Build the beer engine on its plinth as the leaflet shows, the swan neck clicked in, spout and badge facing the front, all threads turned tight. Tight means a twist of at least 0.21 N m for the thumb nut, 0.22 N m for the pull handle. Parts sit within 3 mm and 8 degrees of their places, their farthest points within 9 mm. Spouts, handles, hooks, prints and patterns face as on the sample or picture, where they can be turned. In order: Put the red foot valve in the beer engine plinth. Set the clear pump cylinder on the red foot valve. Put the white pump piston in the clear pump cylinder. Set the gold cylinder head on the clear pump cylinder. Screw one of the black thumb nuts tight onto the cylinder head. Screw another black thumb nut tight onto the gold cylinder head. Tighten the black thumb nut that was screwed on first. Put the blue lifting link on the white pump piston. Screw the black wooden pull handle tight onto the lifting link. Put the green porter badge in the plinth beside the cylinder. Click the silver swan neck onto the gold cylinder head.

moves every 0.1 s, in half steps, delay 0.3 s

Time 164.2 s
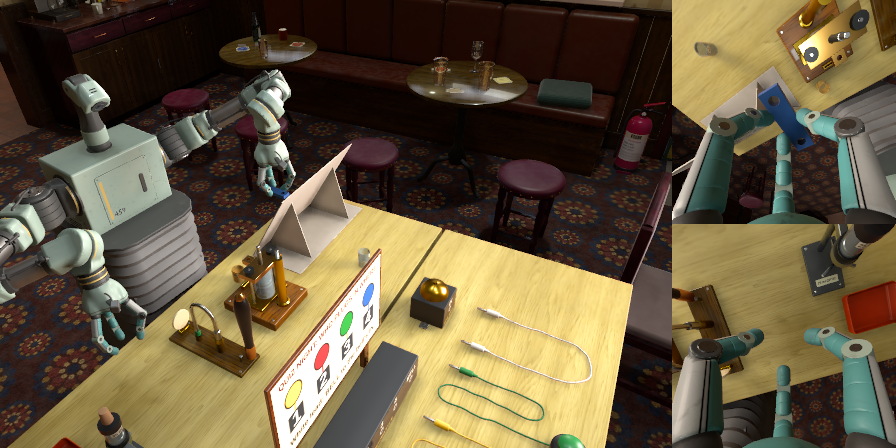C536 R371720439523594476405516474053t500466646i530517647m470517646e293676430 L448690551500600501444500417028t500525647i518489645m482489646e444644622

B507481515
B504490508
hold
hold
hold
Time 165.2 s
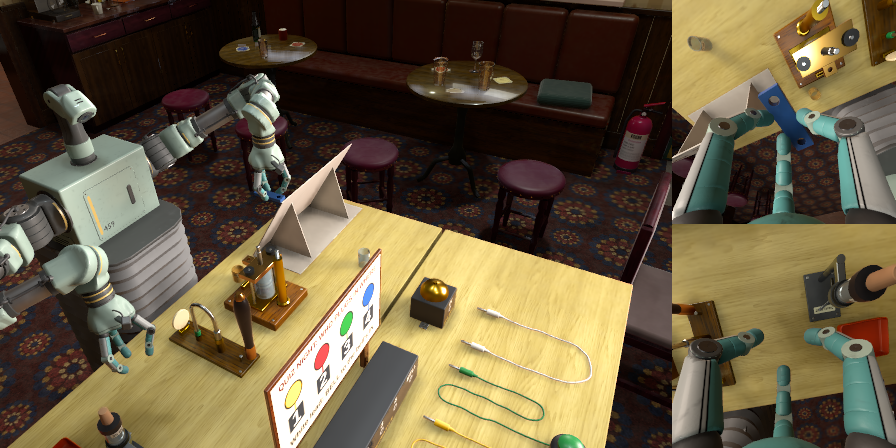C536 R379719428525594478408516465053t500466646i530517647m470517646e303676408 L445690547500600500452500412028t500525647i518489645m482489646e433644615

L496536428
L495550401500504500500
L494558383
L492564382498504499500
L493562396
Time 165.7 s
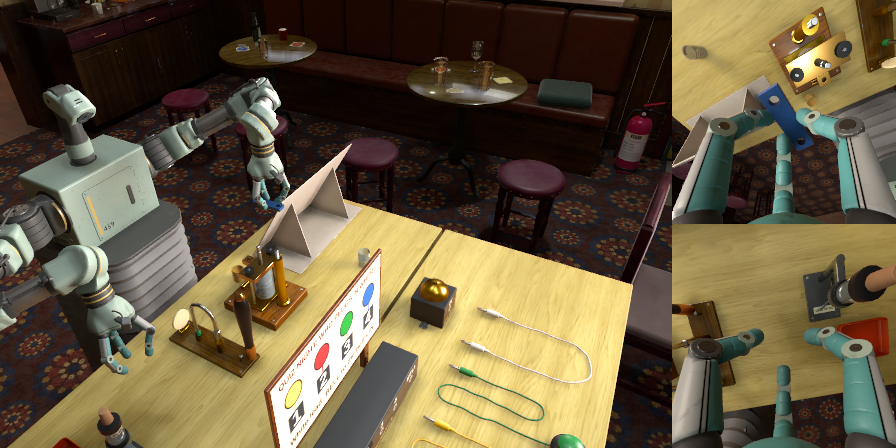C536 R379719427525594478408516465053t500466646i530517647m470517646e303676408 L445694539500600501451500413028t500525647i518489645m482489646e435645609

L494556427
L496544456
L498528481
hold
hold
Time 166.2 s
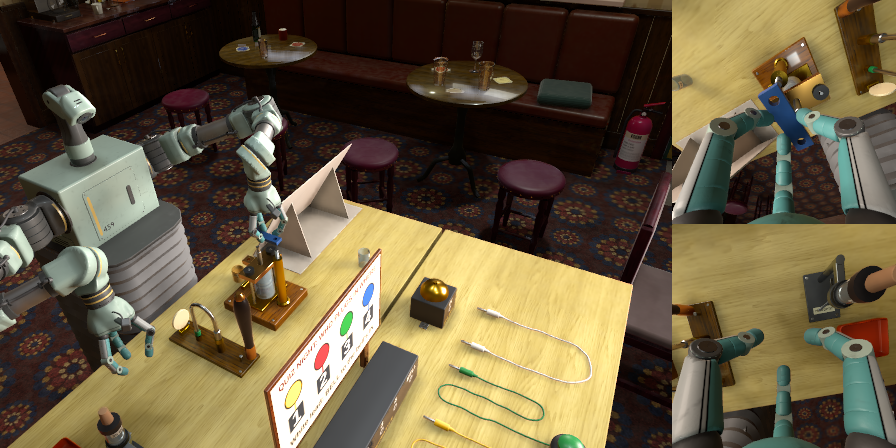C536 R379720427525594478408516465053t500466646i530517647m470517646e303676408 L444707518500600501449500414028t500525647i518489645m482490646e439650589

hold
hold
L500502504497500501500
L503508508495498502500
L503516508
L501524507497500503500
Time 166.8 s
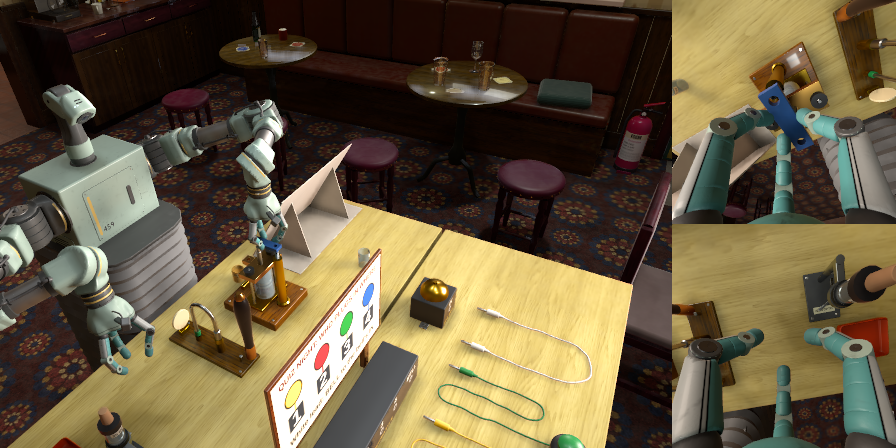C536 R379720427525594478408516466053t500466646i530517647m470517646e303676408 L444709516500600500449500414028t500525647i518489645m482490646e440653587

L498530504
L499532502
L499530502
L499526502
L498516504
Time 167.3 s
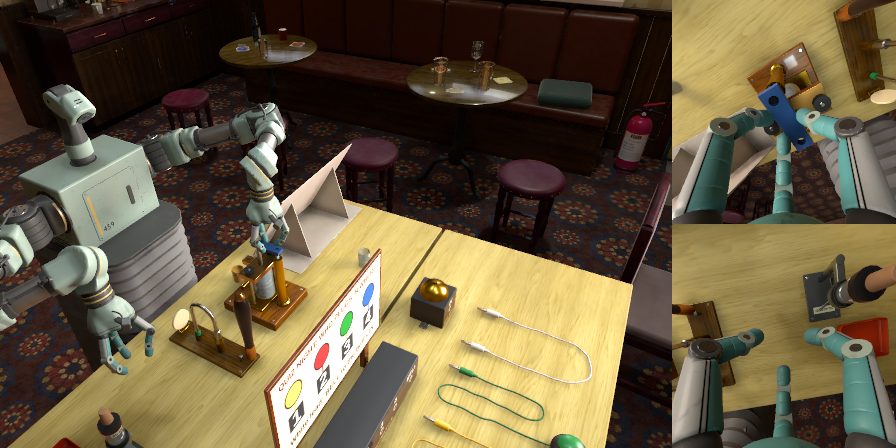C536 R379720427525594478408516465053t500466646i530517647m470517646e303676408 L444714517498600498449497414028t500525647i518489645m482490646e441656589

L498508504
hold
hold
hold
Lt500492497i500504499m500504499
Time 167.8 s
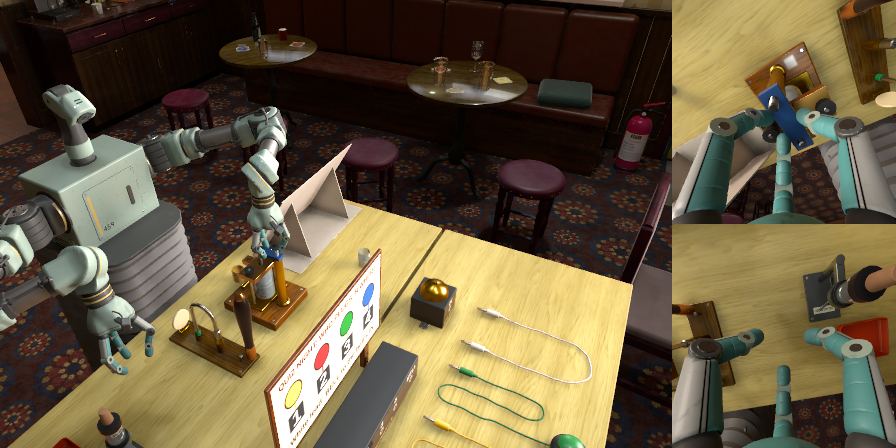C536 R379720427525594478408516465053t500466646i530517647m470517646e303676408 L444718517498600498449497414028t500525647i518489645m482490646e441659589

Lt500497499i500501500m500501500
Lt500501500i501500500m499500500
Lt500502500i502499500m498499500
Lt500503500i504499500m497499500
Lt500504500i504498500m496498500
Lt500511500i511494501m488494501
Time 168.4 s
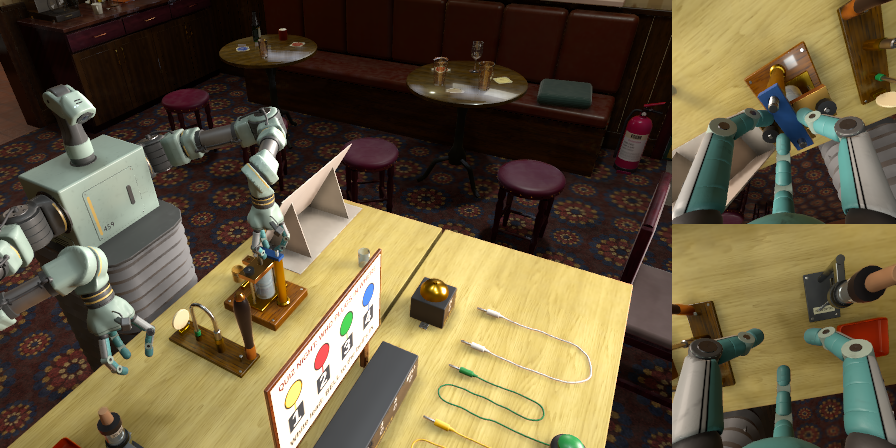C536 R379720427525594478408516465053t500466646i530517647m470517646e303676408 L444718517498600498449497414029t500525647i518488646m482489646e442659589

Lt500512499i513493501m487493501
Lt500508499m489494500
hold
hold
hold
